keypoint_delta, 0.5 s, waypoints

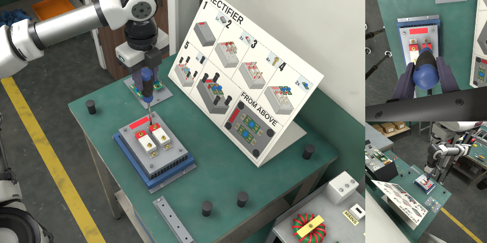R -86 666 619, -1 100 0, 74 1 67, 33. Base. Camera 906, 0 80 60, 100 0 0

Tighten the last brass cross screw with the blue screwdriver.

R505502501494500540503500459 B500500500
